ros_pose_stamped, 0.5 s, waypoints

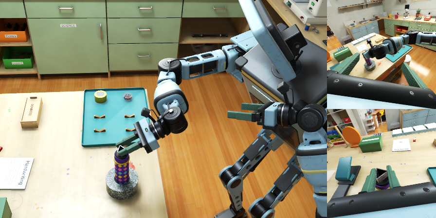R 733 -103 206, 89 -19 -40, -21 -98 1, 27. L 432 95 409, 47 -82 -32, -86 -36 -35, 110. Camera 1092 644 1091, -44 -63 -65, -85 52 6
right_pose: {position: {x: 0.7329, y: -0.1028, z: 0.2057}, orientation: {x: 0.834, y: -0.085, z: 0.542, w: 0.059}}
right_gripper: {position: 0.0275}
left_pose: {position: {x: 0.4317, y: 0.0953, z: 0.4089}, orientation: {x: 0.614, y: -0.531, z: 0.551, w: 0.193}}
left_gripper: {position: 0.1100}

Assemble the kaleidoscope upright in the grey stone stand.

right_pose: {position: {x: 0.7331, y: -0.1029, z: 0.1978}, orientation: {x: 0.834, y: -0.085, z: 0.542, w: 0.060}}
right_gripper: {position: 0.0210}
left_pose: {position: {x: 0.4316, y: 0.0953, z: 0.4090}, orientation: {x: 0.614, y: -0.531, z: 0.551, w: 0.193}}
